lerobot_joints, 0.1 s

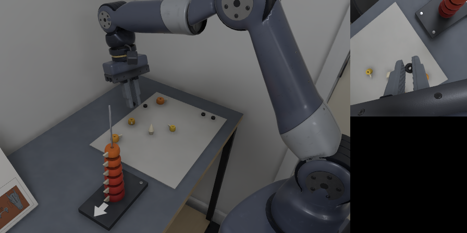R joints -21 47 58 4 93 15, 519 189 201, -30 -4 -95, -10 100 -2, 14. Torso joints 466. Base. Camera -69 516 661, 62 -51 -60, -58 -81 8
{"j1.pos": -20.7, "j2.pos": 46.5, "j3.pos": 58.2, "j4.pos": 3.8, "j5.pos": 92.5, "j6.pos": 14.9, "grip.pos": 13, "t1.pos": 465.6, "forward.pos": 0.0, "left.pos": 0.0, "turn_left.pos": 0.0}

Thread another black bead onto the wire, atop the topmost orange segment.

{"j1.pos": -22.5, "j2.pos": 42.9, "j3.pos": 58.8, "j4.pos": 10.0, "j5.pos": 96.2, "j6.pos": 30.5, "grip.pos": 0, "t1.pos": 465.6, "forward.pos": 0.0, "left.pos": 0.0, "turn_left.pos": 0.0}
